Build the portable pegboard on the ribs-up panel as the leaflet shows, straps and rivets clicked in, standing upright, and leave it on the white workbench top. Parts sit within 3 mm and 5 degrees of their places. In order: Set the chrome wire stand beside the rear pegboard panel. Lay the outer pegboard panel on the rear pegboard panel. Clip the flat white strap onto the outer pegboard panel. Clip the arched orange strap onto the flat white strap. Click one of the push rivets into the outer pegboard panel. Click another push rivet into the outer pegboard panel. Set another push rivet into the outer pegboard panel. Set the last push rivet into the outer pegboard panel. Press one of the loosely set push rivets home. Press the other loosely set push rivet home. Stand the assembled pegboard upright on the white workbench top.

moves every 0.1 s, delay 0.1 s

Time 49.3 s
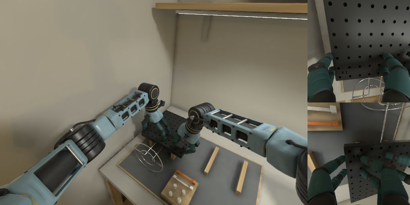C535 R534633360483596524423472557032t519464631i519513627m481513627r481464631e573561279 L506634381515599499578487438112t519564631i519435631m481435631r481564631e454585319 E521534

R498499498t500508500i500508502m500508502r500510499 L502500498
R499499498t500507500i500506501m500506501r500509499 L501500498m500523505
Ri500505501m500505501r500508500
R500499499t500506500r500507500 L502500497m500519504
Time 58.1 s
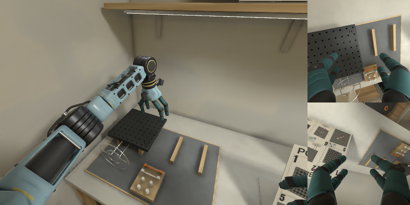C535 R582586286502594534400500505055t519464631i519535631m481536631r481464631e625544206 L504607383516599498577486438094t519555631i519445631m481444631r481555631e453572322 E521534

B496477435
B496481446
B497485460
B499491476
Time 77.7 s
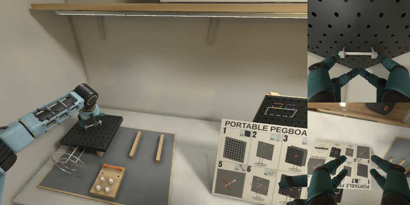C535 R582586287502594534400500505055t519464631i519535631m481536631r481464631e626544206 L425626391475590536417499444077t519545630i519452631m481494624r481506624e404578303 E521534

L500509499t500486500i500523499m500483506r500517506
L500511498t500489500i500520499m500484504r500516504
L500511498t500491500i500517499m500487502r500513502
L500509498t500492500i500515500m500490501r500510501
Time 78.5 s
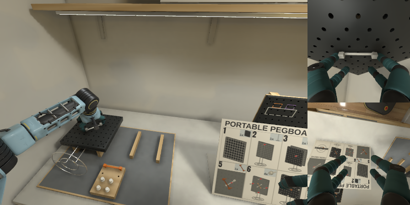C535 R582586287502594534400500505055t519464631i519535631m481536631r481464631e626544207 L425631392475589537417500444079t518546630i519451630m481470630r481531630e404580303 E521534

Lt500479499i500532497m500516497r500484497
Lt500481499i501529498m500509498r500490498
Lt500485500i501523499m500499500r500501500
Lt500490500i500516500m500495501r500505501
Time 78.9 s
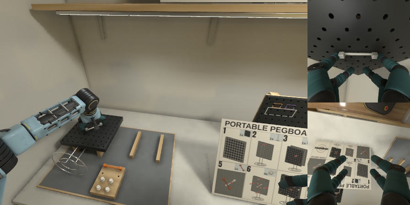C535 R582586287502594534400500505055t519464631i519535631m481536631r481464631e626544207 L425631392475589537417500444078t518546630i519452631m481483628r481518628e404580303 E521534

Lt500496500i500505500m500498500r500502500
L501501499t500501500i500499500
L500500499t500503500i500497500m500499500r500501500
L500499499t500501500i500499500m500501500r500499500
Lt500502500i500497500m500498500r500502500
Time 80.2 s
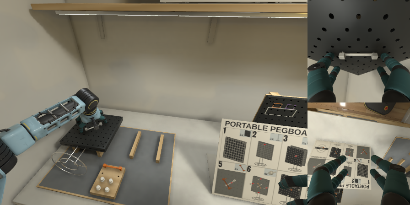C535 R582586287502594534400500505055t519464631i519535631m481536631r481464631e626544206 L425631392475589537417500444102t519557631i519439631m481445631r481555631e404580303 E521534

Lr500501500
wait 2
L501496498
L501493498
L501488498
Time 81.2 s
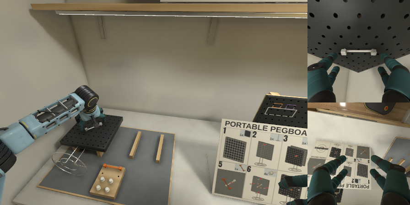C535 R582586287502594534400500505055t519464631i519535631m481536631r481464631e626544206 L425627391475589537417500444096t519556631i519444631m481444631r481556631e404579303 E521534

L500496499
hold
Lt500494500i500507500m500506500r500494500
Lt500488500i500513500m500512500r500488500
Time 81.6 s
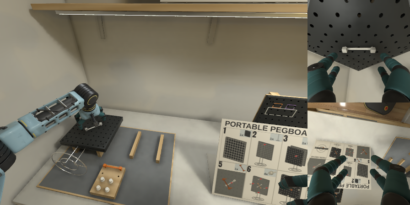C535 R582586287502594534400500505055t519464631i519535631m481536631r481464631e626544206 L425625391475589537417500444096t519556631i519444631m481444631r481556631e404578303 E521534

Lt500488500i500513500m500512500r500488500
Lt500488500i500512500m500512500r500488500
Lt500497500i500505500m500505500r500495500
Lt500491500i500514500m500514500r500486500
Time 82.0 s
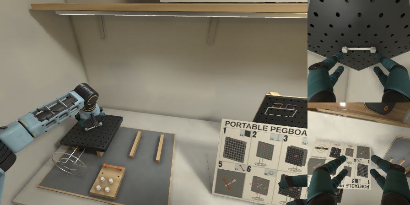C535 R582586287502594534400500505055t519464631i519535631m481536631r481464631e626544206 L426625391475589537417500444069t519543631i519457631m481457631r481544631e404578303 E521534

Lt500497500i500504500m500504500r500496500
Lt500490499i500513499m500513499r500487499
Lt500502500i500496500m500497500r500503500
Lt500503500i500495500
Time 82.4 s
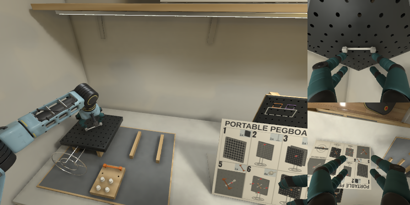C535 R582586287502594534400500505055t519464631i519535631m481536631r481464631e626544206 L426625391475589537417500444053t519536631i519466631m481466631r481535631e404578303 E521534

hold
hold
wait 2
L500501499
L500504499
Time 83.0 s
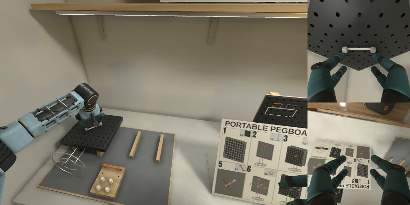C535 R582586287502594534400500505055t519464631i519535631m481536631r481464631e626544206 L426625391475589537417500444060t519538631i519462631m481462631r481538631e404578303 E521534

L500508499
L499511499
L499512499
L500513499
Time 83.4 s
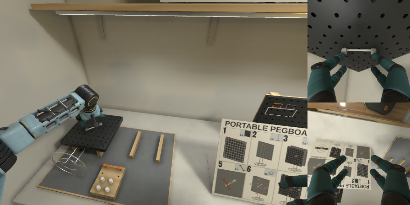C535 R582586287502594534400500505055t519464631i519535631m481536631r481464631e626544206 L425627391475589537417500444060t519538631i519462631m481462631r481538631e404579303 E521534

L500515499
L500515500
Lt501500501
hold
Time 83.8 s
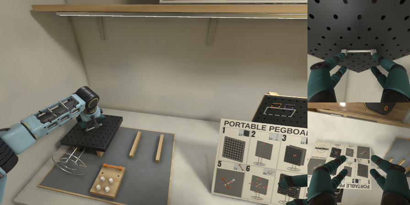C535 R582586287501594534400500505055t519464631i519535631m481536631r481464631e625544208 L425628392474589537417500444060t518538630i519462631m481462631r481538631e404580304 E521534

L499514500
Lt502500501i500499501
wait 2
L499511500t503500502
L499508500
L499502500i500499502
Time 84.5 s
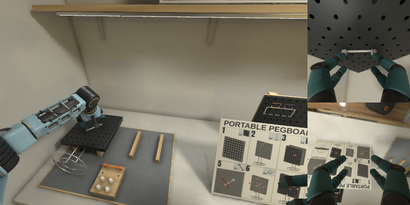C535 R582586287501594534400500505055t519464631i519535631m481536631r481464631e625544208 L425628392474589537417499444060t518539631i519462631m481462631r481538631e404580305 E521534

L499498500
L499495500i500498501
L499492499t502499500
L501489496501501499500t500499499i500504499m500504500r500495500
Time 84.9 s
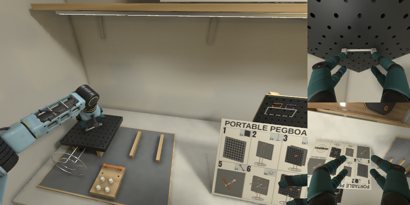C535 R583586287502594534400500505055t519464631i519535631m481536631r481464631e626544207 L425627392474590536417499444061t520539632i519461632m481462631r481538631e404579303 E521534

L505485492501503499500t499497499i500508499m500507500r500492500
L512484482500508500500t499502499i500502499m500501500r500499500
L520485471500514500500t499511500i500489500m500488500r500512500
L528487461500519500500t499517500i500480500m500480500r500521500
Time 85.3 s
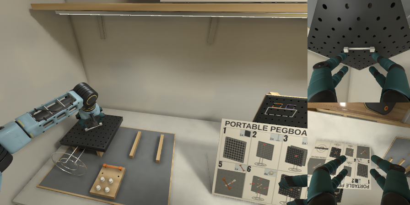C535 R582586287502594534400500505055t519464631i519535631m481536631r481464631e626544206 L427623389476589538415500448057t519538631i519465631m481465631r481535631e402577302 E521534

L533489455500522499500t499514500i500482500m500482500r500518500
L537491451499524499500
L538493449499525499500
L538493449499525499500
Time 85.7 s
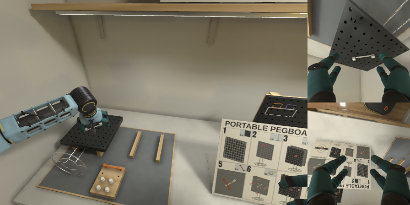C535 R582586287502594534400500505055t519464631i519535631m481536631r481464631e626544207 L437620376486589543405500468092t518554631i519446632m481446632r481554632e395572296 E521534

L538494449499525500500
L537501450499524499500
L535511452499523499500
L532525455498522499500
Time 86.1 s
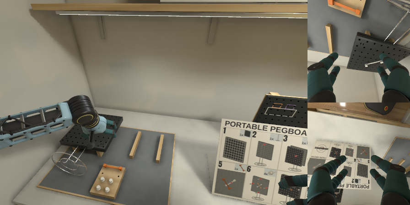C535 R582586287502594534400500505055t519464631i519535631m481536631r481464631e626544207 L449619362497589545400500493093t518555631i519445631m481445632r481555631e391566290 E521534

L530537459499520499500
L525545465499517499500
L521546472499514499500
L514539481
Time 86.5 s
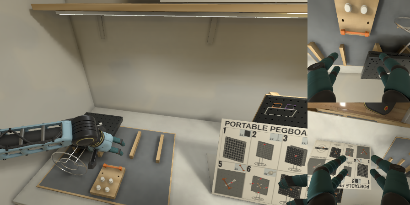C535 R582586287502594534400500505055t519464631i519535631m481536631r481464631e626544207 L458629350506589544401500513093t518555631i519445631m481445632r481555631e389565288 E521534

L508530488499506500500
L503520494
L501512497500501500500
hold
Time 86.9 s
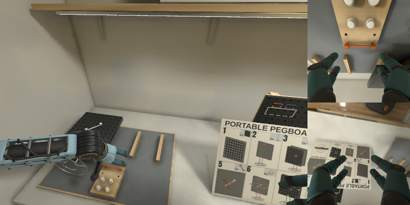C535 R582586287502594534400500505055t519464631i519535631m481536631r481464631e626544207 L460639346509590543402501520093t518555631i519445631m481445632r481555631e390568289 E521534

hold
hold
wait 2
L498503499
L498507500
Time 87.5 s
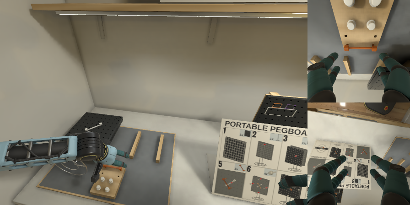C535 R582586287502594534400500505055t519464631i519535631m481536631r481464631e626544207 L461640346509590543402501519093t518555631i519445631m481445632r481555631e390569289 E521534

L497512500
L498515500501500501500
L498514500
L499512500
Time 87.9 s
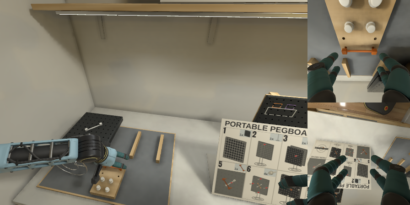C535 R582586287502594534400500505055t519464631i519535631m481536631r481464631e626544207 L460643347509590543402500519093t518555631i519445631m481445632r481555631e390570289 E521534

hold
hold
hold
Lt500495500i500505500m500505500r500495500
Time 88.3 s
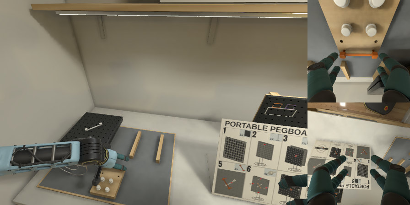C535 R582586287502594534400500505055t519464631i519535631m481536631r481464631e626544207 L460646347508589544402500519093t518555631i519445631m481445632r481555631e391572289 E521534

Lt500499500i500502500m500501500r500498500
Lt500494500i500511501m500510501r500489501
Lt500496500i500504500m500504500r500496500
Li500503499r500497499
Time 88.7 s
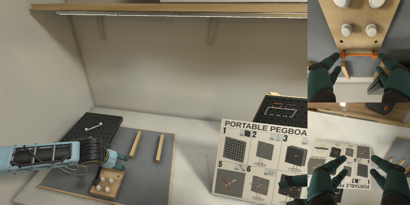C535 R582586287502594534400500505055t519464631i519535631m481536631r481464631e626544207 L460646347508589544402500519083t518550631i519451632m481451632r481549632e391572289 E521534

Lt500501500i500497499m500502499r500498499
Lr500496500
Lm500504500
Lt500495500i500509501m500506500r500493500
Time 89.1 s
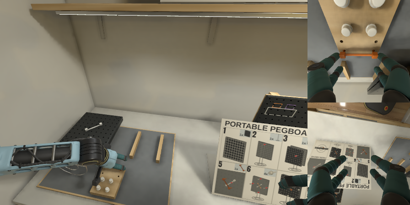C535 R582586287502594534400500505055t519464631i519535631m481536631r481464631e626544207 L460646347508589544402500519084t518550631i519450631m481453631r481546631e391572289 E521534

Lt500488500i500520500m500516500r500483499
Lt500499500i500500499m500501500r500501500
Lt500495500i500509500m500506499r500495499
Lt500489500i500519500m500512498r500489498
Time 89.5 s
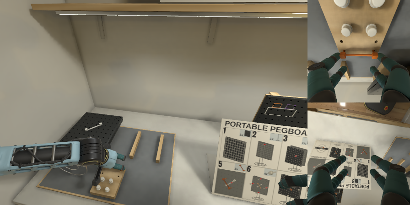C535 R582586287502594534400500505055t519464631i519535631m481536631r481464631e626544207 L460646347508589544402500519081t518548631i519451631m481462632r481538631e391572289 E521534

Lt500487500i500522500m500516498r500484498
Lt500486499i500521499
Lt500489500i500516500m500501500r500498500
Lt500492500i500513500m500494501r500505501
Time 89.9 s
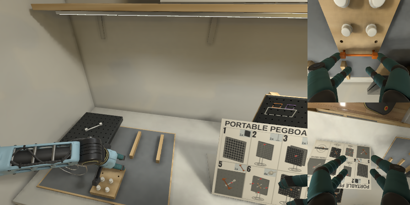C535 R582586287502594534400500505055t519464631i519535631m481536631r481464631e626544207 L460646347508589544402500519078t518547631i519453631m481476630r481524630e391572289 E521534

Lt500493500i500510500m500491501r500508501
Lt500495500i500509500m500492501r500508501
Lt500496500i500507500m500493500r500507500
L499495499m500495500r500506500
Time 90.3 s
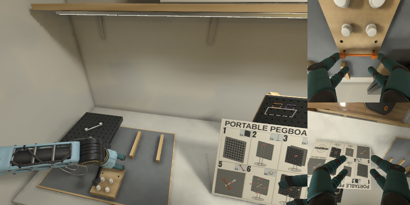C535 R582586287502594534400500505055t519464631i519535631m481536631r481464631e626544207 L460646347508589544402500519079t518547631i519452631m481467631r481532631e391572289 E521534

L499490499i500506500m500496500
L500482499t500497500
L500475499t500497501r500502501
L498465501500501500500i500506501
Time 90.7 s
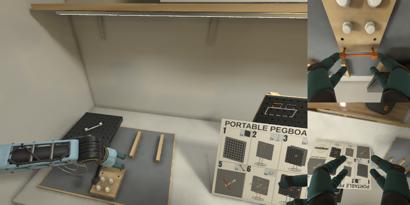C535 R582586287502594534400500505055t519464631i519535631m481536631r481464631e626544207 L460643347508589544402500519080t518548630i519452631m481463631r481536631e390570289 E521534

L495457505500503500500m500498500
L489450514500507500500i500505500r500501500
L483447524500512500500t500494500i500508500m500502500r500497499
L477449533500517500500t500492500i500513500m500507500r500493499
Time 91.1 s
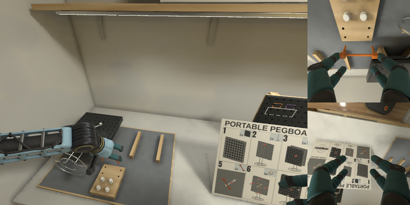C535 R582586287502594534400500505055t519464631i519535631m481536631r481464631e626544207 L458630349510589543403500523080t518548631i519452631m481462631r481538631e389564287 E521534

L473454539500520499500t500491500r500493499
L471466544500523499500t500494500i500511501m500503500r500497500
L468479546500524499500t500495500i500509500m500499500r500501500
L467489548501525500500t500496500i500508500m500497500r500504500
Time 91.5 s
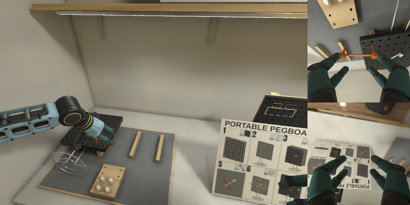C535 R582586287502594534400500505055t519464631i519535631m481536631r481464631e626544207 L450617361519590540410500543079t518547631i519452631m481467631r481532630e387558284 E521534

L466496549501525500500i500507500m500496500
L466498549501525500500t500496500r500504500
L466500549501525500500i500506501m500497501e519530529
L468502546501524500500t500497501r500502501e525529535
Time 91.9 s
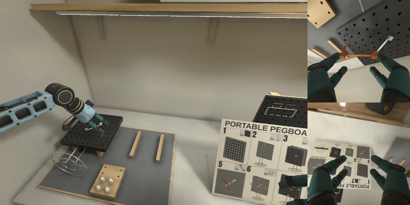C535 R583586287502594534400500505055t519464631i519535631m481536631r481464631e626544207 L440616376529590533424501565080t518548631i519452630m481464631r481536630e389563288 E521534

L471503542501522501500i500505501m500498500
L479506532501518501500r500501500
L486509521501512501500t500495500i500508500m500501499r500499500
L493510510t500492500i500513500m500507499r500494499
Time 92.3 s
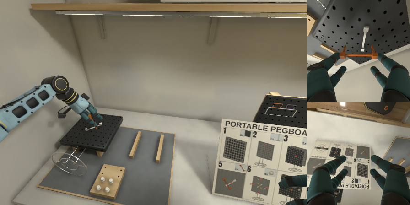C535 R582586287502594534400500505055t519464631i519535631m481536631r481464631e626544206 L432617388537589526441501580080t518548631i519451631m481462631r481537631e397571298 E521534

L497510504t500490500i500516500m500509499r500491499
L499509500t500492500i500513500m500505500r500494500
L500508499t500494500i500510500m500500501r500500501
L500507499t500495500i500509500m500496500r500504500
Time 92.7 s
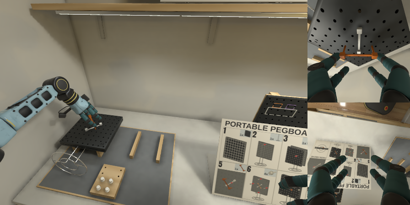C535 R582586287502594534400500505055t519464631i519535631m481536631r481464631e626544206 L430620391537589525443501583079t518547631i519452631m481469631r481530631e400574301 E521534

L500506499t500496500i500508500m500496500r500505500
L500505499i500507500m500496500r500504500
Lm500497500r500503500
Lt500496500i500506500m500497500
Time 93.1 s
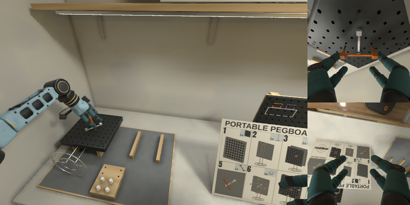C535 R582586287502594534400500505055t519464631i519535631m481536631r481464631e626544206 L430622391537590525443500582080t518548631i519452630m481464631r481535631e400574301 E521534

L501500498r500502500
hold
Lt500497501i500505501
Lm500499500r500501500
L500499499
Lr500501500
Lt500495500i500509500m500502500r500498500
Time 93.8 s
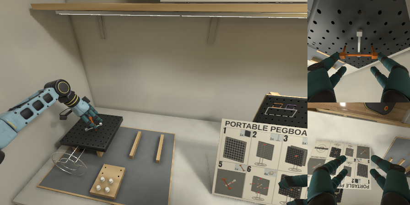C535 R582586287502594534400500505055t519464631i519535631m481536631r481464631e626544206 L430622391537590525443500582080t518548631i519451631m481462631r481537631e400574301 E521534

Lt500493500i500512500m500505500r500495500
Lm500506500r500494500
Lt500494500i500509501m500502500r500498500
L500500499499501501500t500495500i500508501m500499500r500501500
L500501499499501502500t500496500i500507500m500497500r500503500
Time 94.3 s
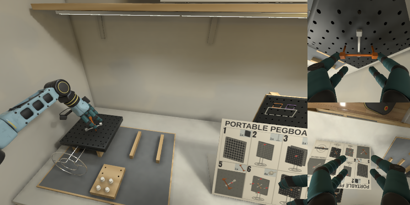C535 R582586287502594534400500505055t519464631i519535631m481536631r481464631e626544206 L430622391537590525443500582079t518547631i519452631m481466631r481533631e400574301 E521534

L500502499498501502500t500497500i500507500m500497500r500503500
L500502499499501502500i500506500m500497500r500503500
L500503499
L500503499m500498500r500502500
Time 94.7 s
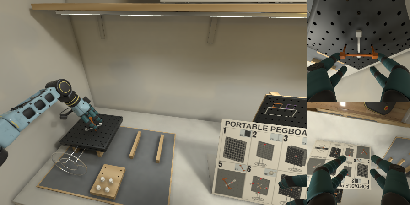C535 R582586287502594534400500505055t519464631i519535631m481536631r481464631e626544206 L430623391536591523444501583080t518548631i519452631m481463631r481536631e401575302 E521534

L500505499500500501500
L500507498
L501508498
L501508498i500505500
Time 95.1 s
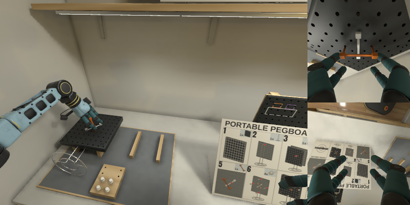C535 R582586287502594534400500505055t519464631i519535631m481536631r481464631e626544206 L430625391535591523445500583080t518548631i519451630m481462631r481537631e402575302 E521534

L501509499r500501500
L500509499
L500509499m500499500
L500508499
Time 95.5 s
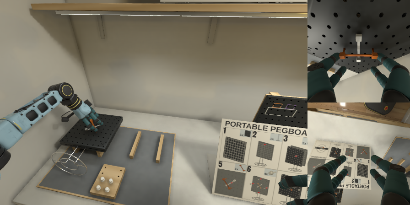C535 R582586287502594534400500505055t519464631i519535631m481536631r481464631e626544206 L430628391535591523445500583080t518548631i519451630m481462631r481538631e402576302 E521534

L500506498i500505501
L500505498
hold
hold
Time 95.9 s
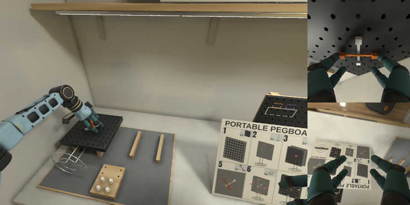C535 R582586287502594534400500505055t519464631i519535631m481536631r481464631e626544206 L430630391535591523445500583080t518548631i519451630m481461631r481538631e402577302 E521534

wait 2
Lt500498500i500504500
Lt500499500i500501500
Lt500501500i500499500m500499500r500501500
Lt500503500i500497500m500496500r500504500
Lt500505500i500495500m500494500r500506500
Lt500509500i500491500m500486500r500515500
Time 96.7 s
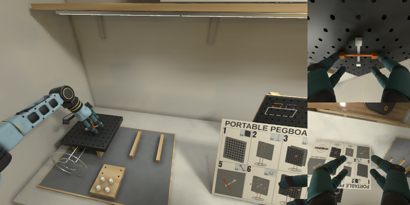C535 R582586287502594534400500505055t519464631i519535631m481536631r481464631e626544206 L430630391535591523444500583083t518549631i519449631m481460631r481539631e402577302 E521534

Lt500504500i500496500
Li500500501
L500498499t500498500i500502500
L500494499500500499500i500502500
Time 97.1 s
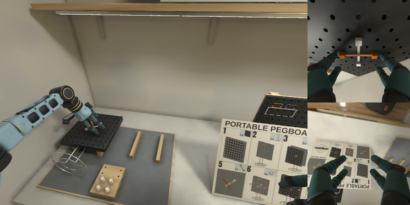C535 R582586287502594534400500505055t519464631i519535631m481536631r481464631e626544206 L430630391535591523444500583095t518555631i519444631m481448631r481552631e402577302 E521534

L500490498501500498500
L500487498
L500486497502499498500
L500489498
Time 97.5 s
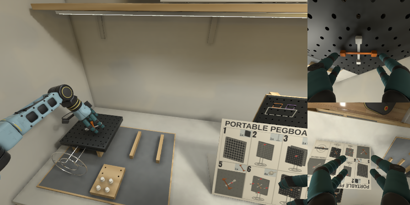C535 R582586287502594534400500505055t519464631i519535631m481536631r481464631e626544206 L430628391536590523444501583092t518554631i519446631m481447631r481554631e402576301 E521534

hold
hold
Lt500493500i500507500m500506500r500493500
Lt500487500i500513500m500513500r500487500
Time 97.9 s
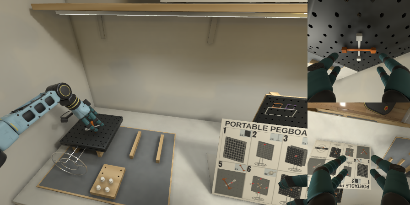C535 R582586287502594534400500505055t519464631i519535631m481536631r481464631e626544206 L430626391536590525444500583092t518554631i519446631m481447631r481554631e401576301 E521534

Lt500487500i500513500
Lt500497500i500504500m500504500r500497500
Lt500492500i500512500m500512500r500488500
Lt500497500i500504500m500504500r500496500
